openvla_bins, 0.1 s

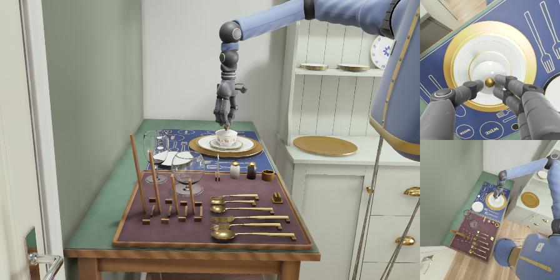R 70 -79 1644, -3 96 28, -56 22 -80, 19, tips 0 -24 176, 15 18 178, -15 17 178. Base. Camera 510, 3 -96 -28

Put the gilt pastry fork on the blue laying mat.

128 121 124 128 128 128 52 128 130 128 128 128 128 128 128 128 128 128 128
